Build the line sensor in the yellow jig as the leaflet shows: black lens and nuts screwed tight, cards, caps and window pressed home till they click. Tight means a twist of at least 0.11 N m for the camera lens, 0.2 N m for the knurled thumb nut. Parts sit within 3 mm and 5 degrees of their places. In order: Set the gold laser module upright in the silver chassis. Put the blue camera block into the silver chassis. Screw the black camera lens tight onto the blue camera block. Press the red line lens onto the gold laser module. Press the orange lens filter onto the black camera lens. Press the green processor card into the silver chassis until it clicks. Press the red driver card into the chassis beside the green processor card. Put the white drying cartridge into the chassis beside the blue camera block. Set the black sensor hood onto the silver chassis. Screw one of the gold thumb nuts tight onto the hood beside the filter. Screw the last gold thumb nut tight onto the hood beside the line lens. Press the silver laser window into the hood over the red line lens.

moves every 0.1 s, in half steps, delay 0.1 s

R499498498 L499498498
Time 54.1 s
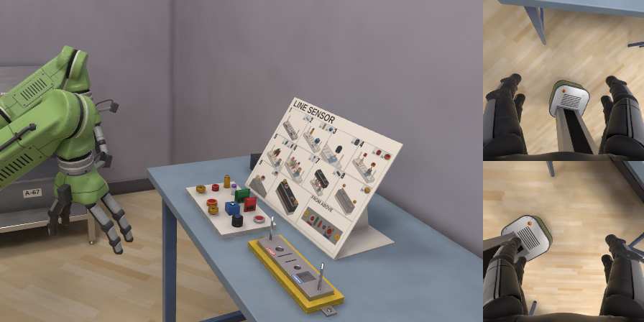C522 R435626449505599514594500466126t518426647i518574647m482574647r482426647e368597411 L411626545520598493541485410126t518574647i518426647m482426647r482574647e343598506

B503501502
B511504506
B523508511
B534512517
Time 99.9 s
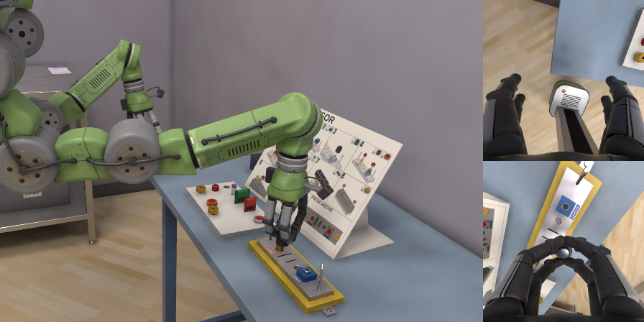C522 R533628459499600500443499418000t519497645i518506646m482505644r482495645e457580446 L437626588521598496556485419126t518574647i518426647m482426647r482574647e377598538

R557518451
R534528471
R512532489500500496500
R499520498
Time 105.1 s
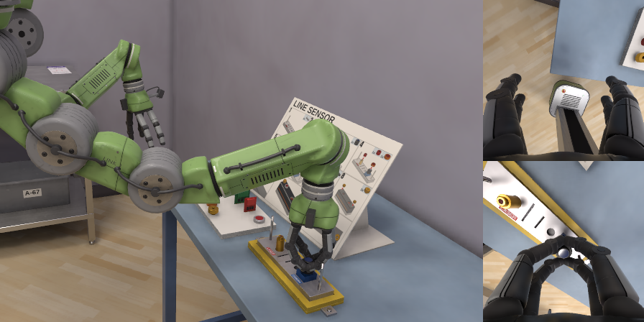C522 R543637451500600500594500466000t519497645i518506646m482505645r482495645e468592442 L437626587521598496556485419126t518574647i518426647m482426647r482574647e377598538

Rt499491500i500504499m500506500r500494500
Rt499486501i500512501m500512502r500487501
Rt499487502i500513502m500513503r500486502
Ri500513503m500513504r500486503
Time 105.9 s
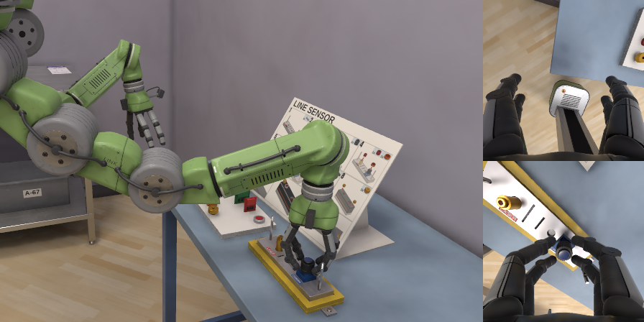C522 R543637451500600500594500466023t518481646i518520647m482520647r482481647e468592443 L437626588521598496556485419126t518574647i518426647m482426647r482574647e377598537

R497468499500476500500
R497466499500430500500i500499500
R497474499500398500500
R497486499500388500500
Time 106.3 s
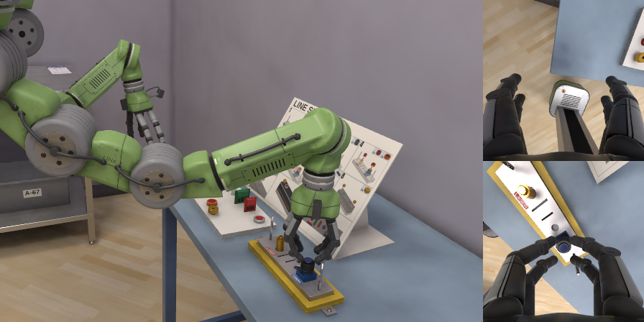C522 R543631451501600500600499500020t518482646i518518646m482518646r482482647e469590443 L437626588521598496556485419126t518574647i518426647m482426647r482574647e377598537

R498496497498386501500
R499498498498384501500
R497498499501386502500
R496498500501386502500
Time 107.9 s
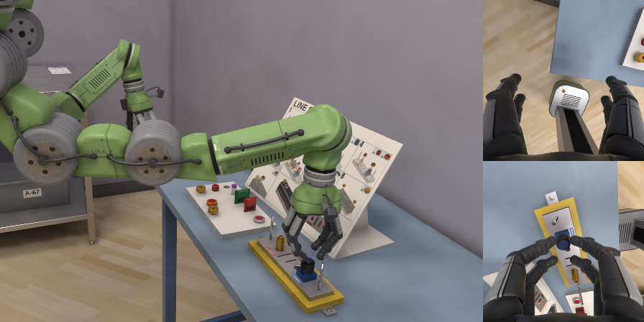C522 R543630451500600500404500472020t518482646i518518646m482518646r482482647e467579442 L437626587521598496556485419126t518574647i518426647m482426647r482574647e377598537

R497498499500386500500
R497498499500386500500
R497498499502386499500
R498498501502386499500
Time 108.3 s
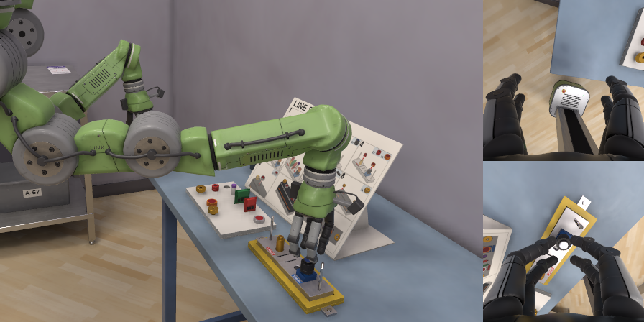C522 R543630451499600500458499409020t518482646i518518646m482518646r482482647e466575442 L437626588521598496556485419126t518574647i518426647m482426647r482574647e377598537

R497498499500386500500e500492500
R497498499500386500500
R497504499500412500500e502506499
R497514499500456500500
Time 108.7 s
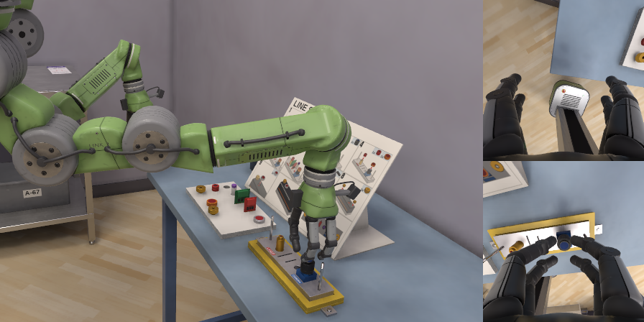C522 R543630451500600500539500408020t518482646i518518646m482518646r482482647e466573442 L437626587521598496556485419126t518574647i518426647m482426647r482574647e377598537

R497524499
R499522498
R497518499
R497508499
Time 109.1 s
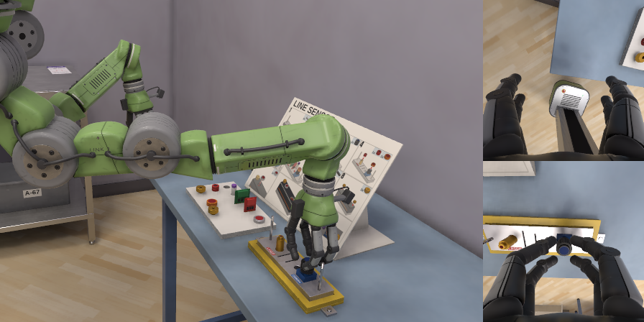C522 R543635451499600500549500413020t518482646i518518646m482518646r482482647e466575442 L437626587521598496556485419126t518574647i518426647m482426647r482574647e377598538

hold
R497500499
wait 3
Rt500504500i500496500m500495500r500505500
hold
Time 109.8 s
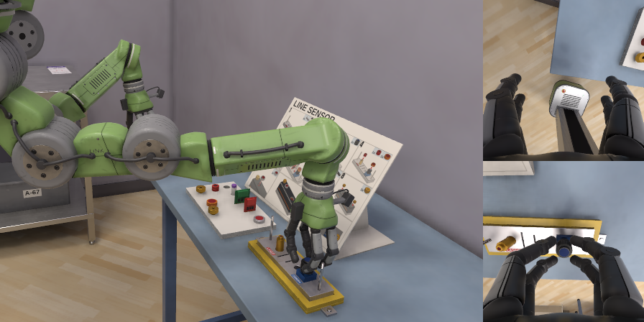C522 R543636451500600500549500413020t518483646i518518646m482518646r482482647e466576442 L437626587521598496556485419126t518574647i518426647m482426647r482574647e377598538

Rt500504500i500496500m500495500r500505500
Rt500504500i500496500m500495500r500505500
Rt500504500i500496500m500495500r500505500
Rt500504500i500496500m500495500r500505500
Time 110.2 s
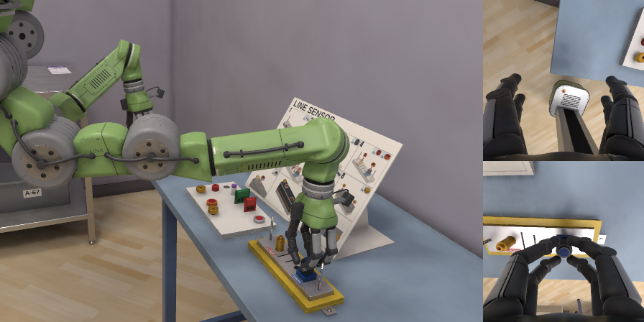C522 R543636451500600500549500413009t518488646i518513646m482512647r482489647e466576442 L437626587521598496556485419126t518574647i518426647m482426647r482574647e377598538

Rt500504500i500496500m500498500r500505500
Rt501500500i500499500
Rt500508496i500487494m500486493r500514493
Rt500517491i500475486m500473485r500525485
Rt500522487i500467479m500467479r500532478
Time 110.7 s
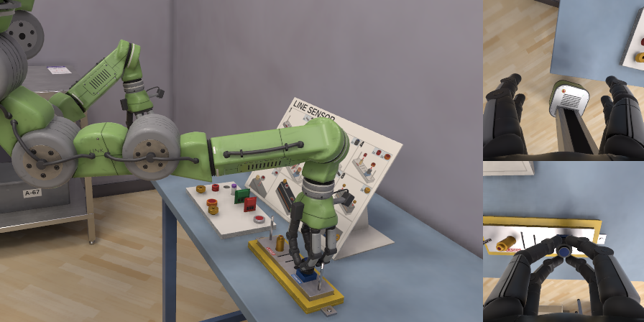C522 R543636451500600500549500413003t519492646i518510646m482509646r482493647e466576442 L437626587521598496556485419126t518574647i518426647m482426647r482574647e377598538

Rt499518490i500473484m500472483r500528482
R497496499499526498500t499512493i500480489m500479488r500522487
R497496499499570498500i500480489
R498498501502602499500
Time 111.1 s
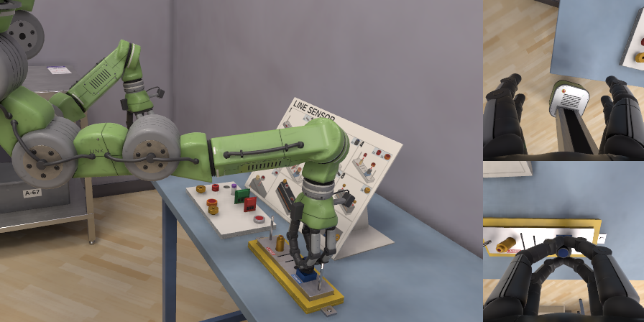C522 R543636451500600499535500406000t519495644i518506645m482506645r482495645e466578442 L437626587521598496556485419126t518574647i518426647m482426647r482574647e377598538

R498498501502612499500t499514493i500478488m500477487r500524486
R497498499500614500500t499516491i500475485m500474484r500527483
R497498499500614500500t499518490i500472483m500471482r500530481
R497498499500614500500t499519489i500471482m500470481r500531479
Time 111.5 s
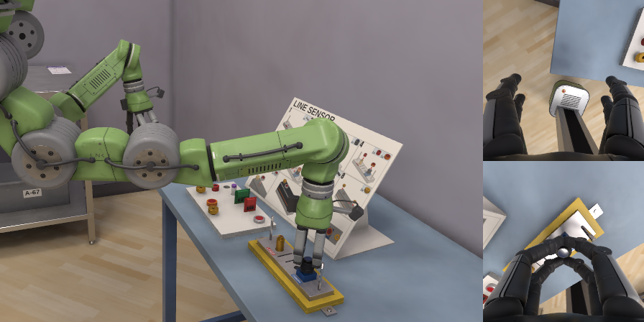C522 R543636451500600500464500407000t519495644i518506644m482506645r482495645e466581442 L437626587521598496556485419126t518574647i518426647m482426647r482574647e377598538

R497498499500616500500
R497498499500614500500
R497498502500614500500t499500502i500499502m500499502r500501501
R497498502500614500500
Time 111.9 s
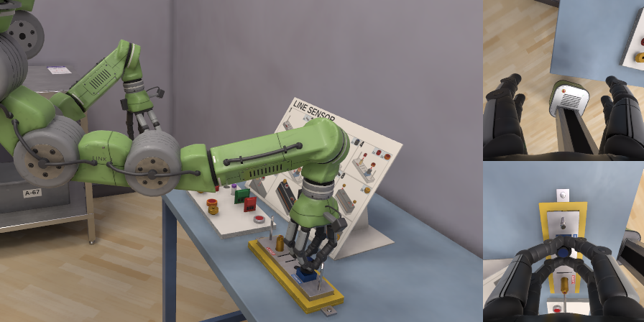C522 R543636451500600500406500466000t519495644i518506644m482505645r482495645e467584442 L437626587521598496556485419126t518574647i518426647m482426647r482574647e377598538

R497498499500614500500i500498501
R497500499500614500500t499508496i500487494m500487493r500514493
R498500501500614500500t499518490i500474485m500474484r500528484
R498498501500614500500t499524485i500466477m500465476r500537475
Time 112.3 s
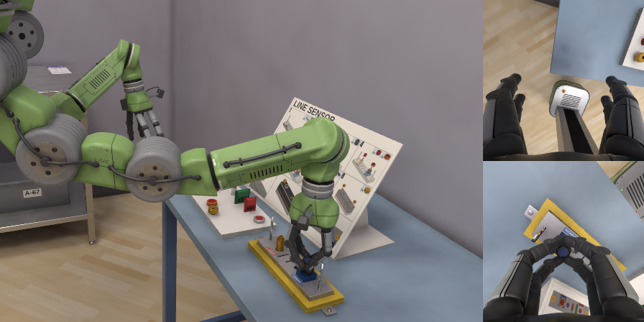C522 R543636451500600500412500548000t519494647i518507647m482506647r482493647e467587442 L437626587521598496556485419126t518574647i518426647m482426647r482574647e377598538

R498498501502614499500m500466477r500536476
R497498499502614499500
R497498499500614500500
R497498499500614500500
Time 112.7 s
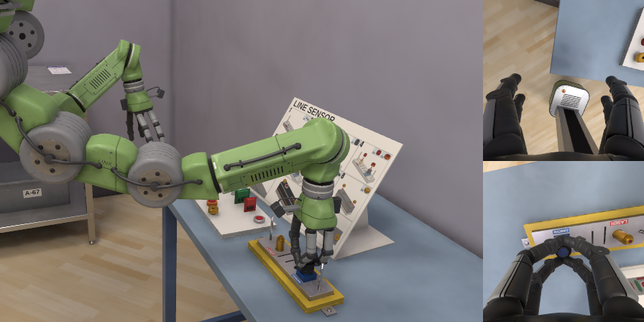C522 R543636451500600500489500599000t519496645i518506646m482505646r482495646e468590443 L437626587521598496556485419126t518574647i518426647m482426647r482574647e377598538

R497498499500614500500
R497498499502614499500
R496498500502614499500
R496498500500616500500
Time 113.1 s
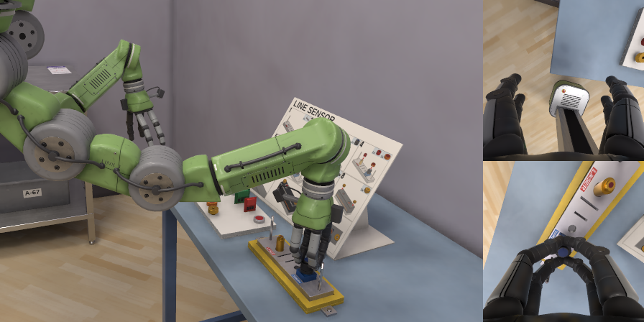C522 R543636451500600500559500580000t519496645i518506646m482505646r482495646e468591443 L437626587521598496556485419126t518574647i518426647m482426647r482574647e377598538

R497498502501614502500
R497498502502614499500
R498498501500612500500
R498498501500588500500
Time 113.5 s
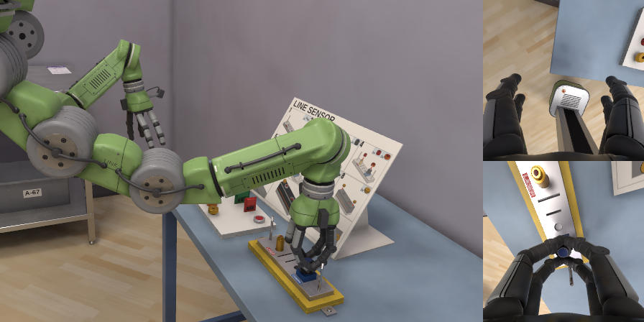C522 R543636451500600500600500508000t519496646i518506646m482505646r482495646e468593443 L437626587521598496556485419126t518574647i518426647m482426647r482574647e377598538

R496498500500544500500
R496498500502512499500
Rt499520489i500470481m500470481r500532480
Rt499517491i500474485m500474485r500527484
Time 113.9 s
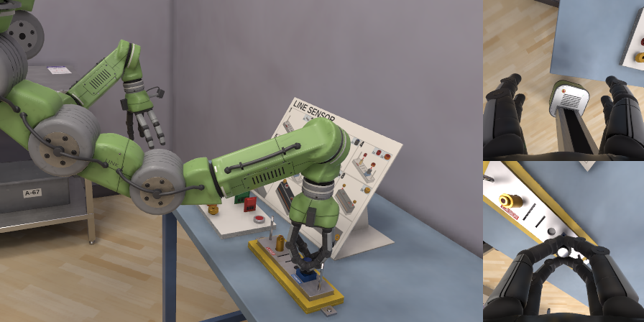C522 R543636451500600500595500467000t519496645i518506646m482505646r482495646e468593443 L437626587521598496556485419126t518574647i518426647m482426647r482574647e377598538

Rt499519489i500471482m500471482r500530481
Rt499517491i500474485m500474485r500528484
Rt499519489i500471482m500471482r500531481
Rt499522487i500468479m500468479r500533478
Rt499519489i500472482m500471482r500530481
Rt499506495i500487492m500487492r500514491
Rt499492500i500505499m500506499r500495498
Rt499487501i500512501m500513501r500487500
Rt499487502i500514502m500514502r500486501
